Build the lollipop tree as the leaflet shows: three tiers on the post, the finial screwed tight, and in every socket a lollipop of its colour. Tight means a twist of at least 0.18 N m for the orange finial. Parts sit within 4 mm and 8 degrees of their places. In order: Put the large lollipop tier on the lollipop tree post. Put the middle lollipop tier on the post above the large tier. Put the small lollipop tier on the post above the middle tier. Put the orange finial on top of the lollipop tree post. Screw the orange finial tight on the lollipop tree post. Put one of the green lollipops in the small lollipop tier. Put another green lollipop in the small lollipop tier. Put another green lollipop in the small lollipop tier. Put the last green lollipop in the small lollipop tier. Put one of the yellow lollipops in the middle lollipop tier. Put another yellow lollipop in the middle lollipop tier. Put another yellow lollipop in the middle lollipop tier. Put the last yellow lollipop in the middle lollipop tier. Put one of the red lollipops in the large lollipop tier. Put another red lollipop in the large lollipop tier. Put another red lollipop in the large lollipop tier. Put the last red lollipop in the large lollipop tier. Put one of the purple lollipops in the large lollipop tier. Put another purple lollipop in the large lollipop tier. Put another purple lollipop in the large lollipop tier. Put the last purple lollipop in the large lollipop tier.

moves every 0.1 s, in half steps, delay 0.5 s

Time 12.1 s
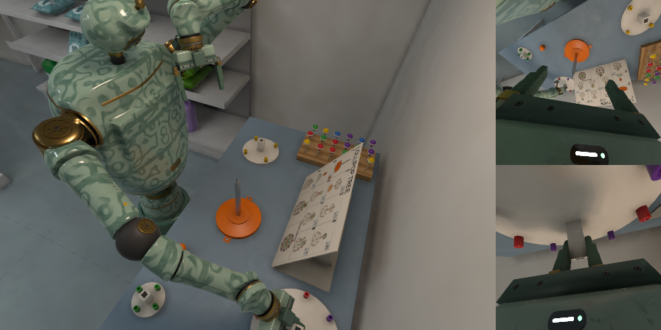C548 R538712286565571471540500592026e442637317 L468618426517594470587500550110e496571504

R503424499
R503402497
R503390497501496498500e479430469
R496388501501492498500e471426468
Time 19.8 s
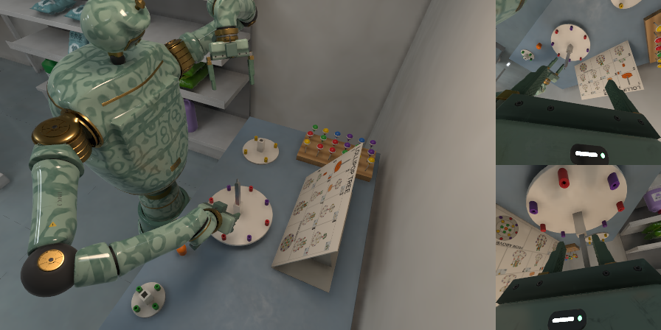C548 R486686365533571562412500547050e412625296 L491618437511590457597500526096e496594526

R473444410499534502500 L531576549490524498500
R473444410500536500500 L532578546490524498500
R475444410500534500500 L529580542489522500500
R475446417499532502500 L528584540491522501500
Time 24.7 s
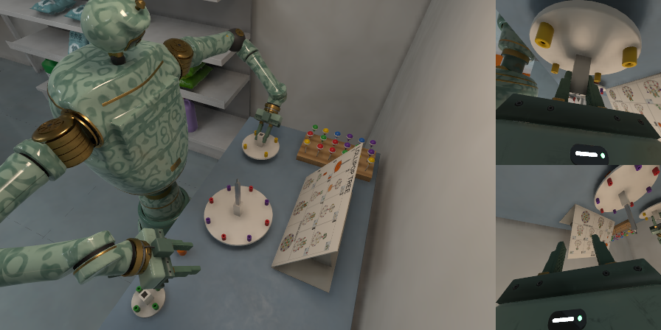C548 R471653314564571529458500591050e363615295 L513703467467571438588500453026e485626541

L477430422500498500500e531482473
L479430422e532486471
L478430424497498501500e534484465
L478428424497498501500e539476457
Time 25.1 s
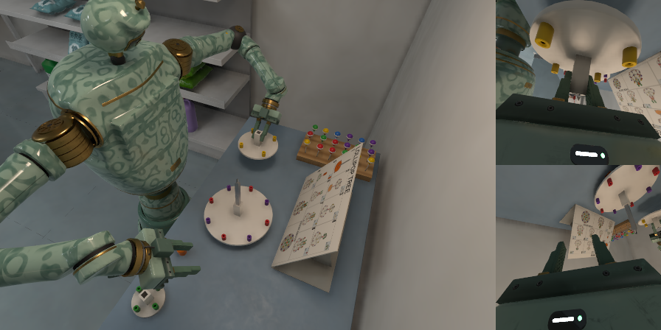C548 R471653313564571529458500591050e363615295 L510687451467571437588500453026e486623540

L478428424e540476453
L478430424500498500500e539476444
L478432420e539470440
R497500501 L477438417497498501500e538464431
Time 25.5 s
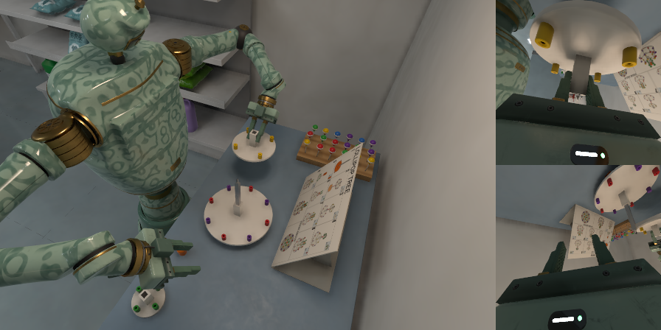C548 R471653313564571529458500591050e363615295 L505672433468571437589500454026e493620534

L478452413497496501500
L478466407497496501500
L478486403497496501500
L477500405
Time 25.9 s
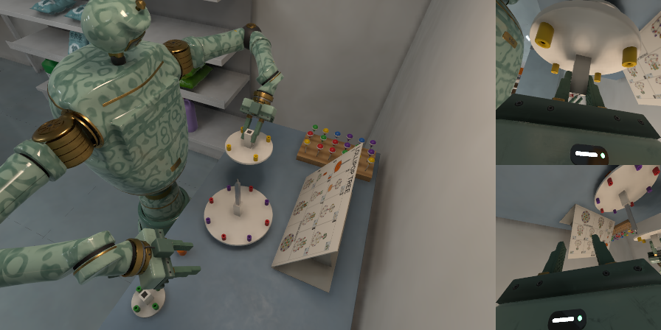C548 R471653313564571529458500591050e363615295 L501656416469571437590500456026e501615524

L482510421500496500500
L487514442e510496444
L493520472498498499500e504500472
L498524493
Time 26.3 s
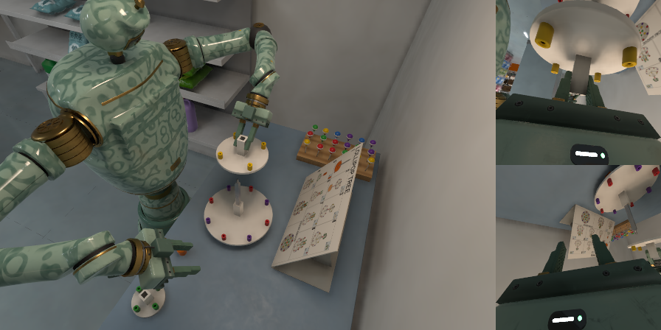C548 R471653313564571529458500591050e363615295 L496647395470570435591500458026e509608507

L501516503
hold
hold
hold
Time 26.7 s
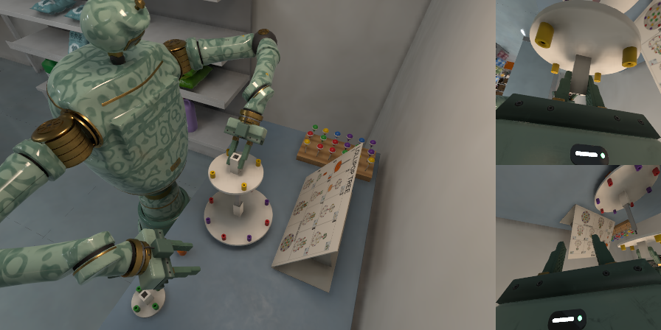C548 R471653313564571529458500591050e363615295 L492650380471570435591500459026e513606489

hold
hold
L499500504
hold
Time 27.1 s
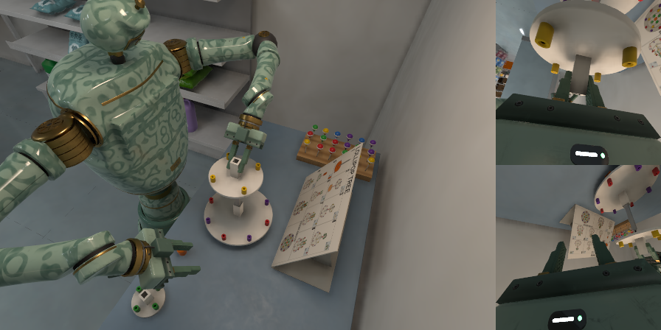C548 R471653313564571529458500591050e363615295 L492653379471570434592500460026e514607488

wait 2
L503502497499498502500
L506506494
L504512495
L500516500
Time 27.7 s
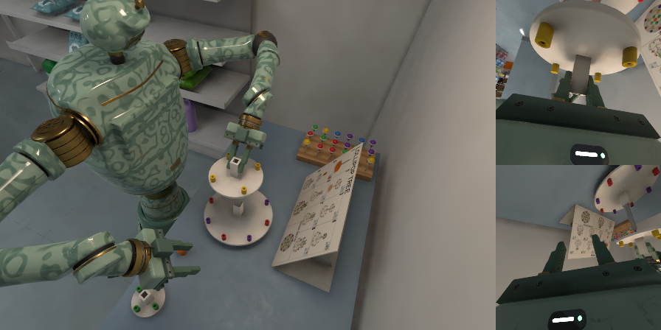C548 R471653313564571530458500591050e363615295 L492653380471570434591500460026e514607488

L499518502
L499518502
L498518499
L498516499
L500510500
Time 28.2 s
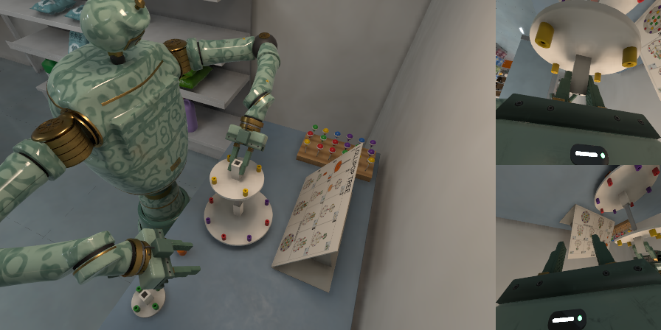C548 R471653313564571530458500591050e363615295 L493655379471569434592500460026e514609488

hold
hold
hold
hold
